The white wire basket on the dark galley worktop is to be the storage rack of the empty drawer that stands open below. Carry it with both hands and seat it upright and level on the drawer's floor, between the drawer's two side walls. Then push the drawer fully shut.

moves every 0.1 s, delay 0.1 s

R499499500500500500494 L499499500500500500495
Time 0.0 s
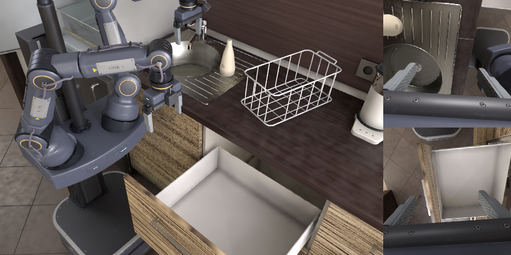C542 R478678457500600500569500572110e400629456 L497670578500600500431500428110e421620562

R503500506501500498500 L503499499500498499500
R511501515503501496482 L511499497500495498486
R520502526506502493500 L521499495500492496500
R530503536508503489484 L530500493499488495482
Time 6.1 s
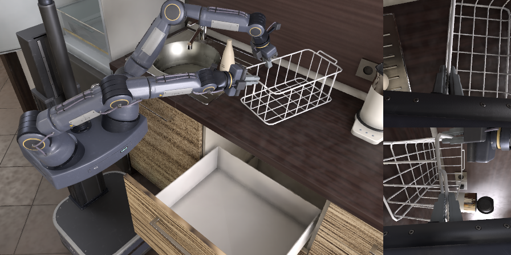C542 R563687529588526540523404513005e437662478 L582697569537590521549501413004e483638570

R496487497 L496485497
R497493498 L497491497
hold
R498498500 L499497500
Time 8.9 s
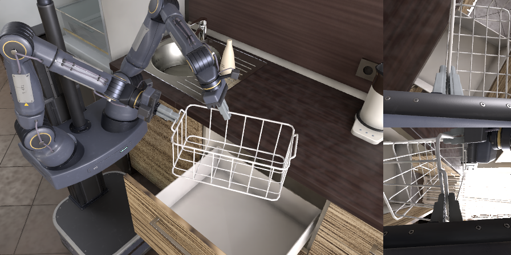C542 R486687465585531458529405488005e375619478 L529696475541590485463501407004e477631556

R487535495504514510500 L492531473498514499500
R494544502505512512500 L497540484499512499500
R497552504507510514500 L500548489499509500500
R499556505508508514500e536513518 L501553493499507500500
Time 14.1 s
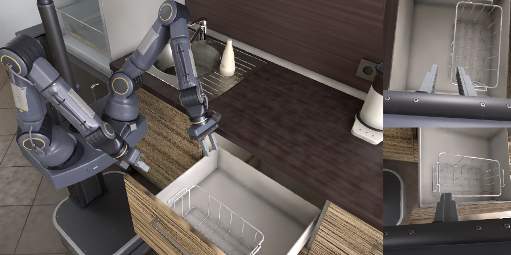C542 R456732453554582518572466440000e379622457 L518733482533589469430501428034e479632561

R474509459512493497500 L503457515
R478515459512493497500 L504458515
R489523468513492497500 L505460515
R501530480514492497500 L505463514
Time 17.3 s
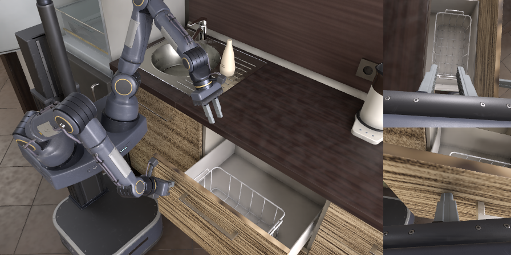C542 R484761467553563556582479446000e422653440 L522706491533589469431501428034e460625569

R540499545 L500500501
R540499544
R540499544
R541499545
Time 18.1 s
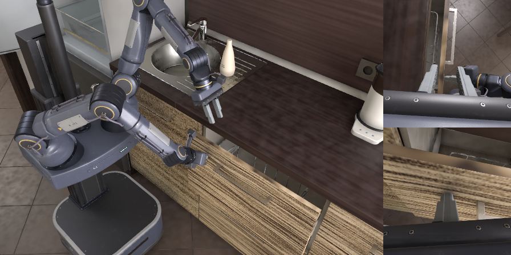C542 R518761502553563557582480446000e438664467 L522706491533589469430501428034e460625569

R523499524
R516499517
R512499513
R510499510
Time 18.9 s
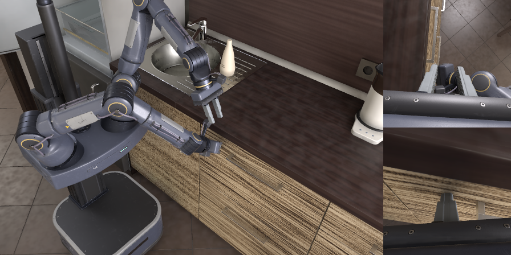C542 R528761513553563557582480446000e441670475 L522706491533589469430501428034e460625568

hold
R498492496
R489485486500501499540 L500499501
R476480473e485471481
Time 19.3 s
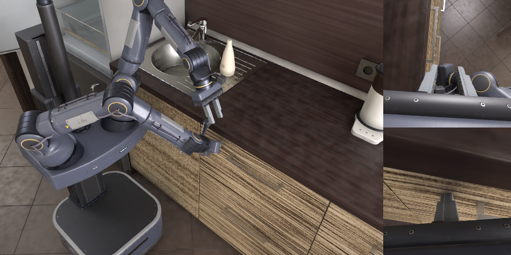C542 R528759511553563557582479446000e439666473 L522707492532589469431500428034e460625569

R468475466e481466477
R470476468e481471478 L497499499
R475480473501499500500e483477483
R483487481e488486489
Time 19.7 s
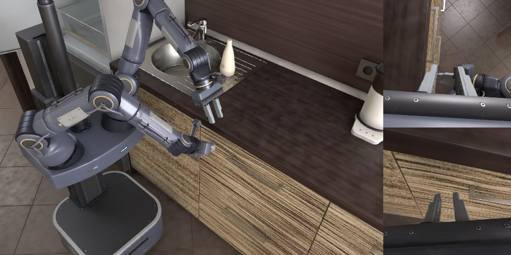C542 R516749499554563556581479446035e431653464 L522706491532589469430500428034e460625569

R489492489e493492494
Re497496497
hold
R499499500
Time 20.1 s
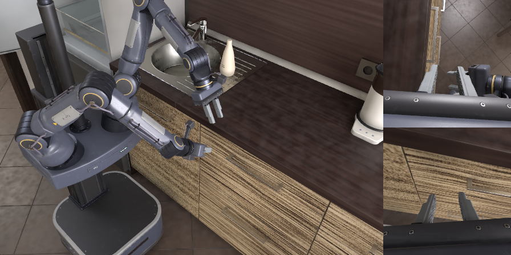C542 R512747495553562557582479446040e429651462 L522706491532589469430500428034e460625569

hold
hold
hold
hold
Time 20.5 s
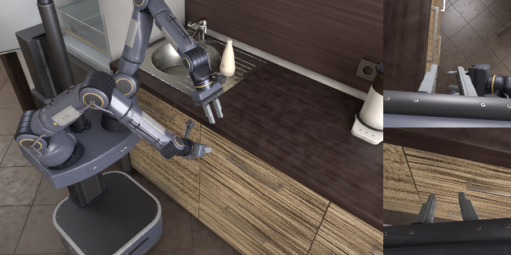C542 R512747495553563557582479446040e429651462 L522706491532589469430500428034e460625569

hold
hold
hold
hold
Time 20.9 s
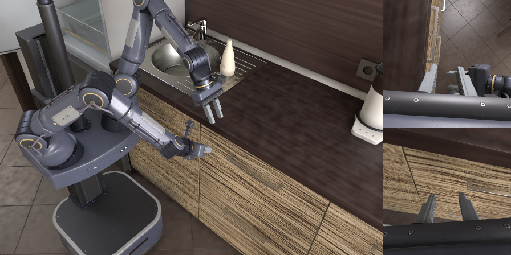C542 R512747495553563557582479446040e429651462 L522706491532589469430500428034e460625569

done
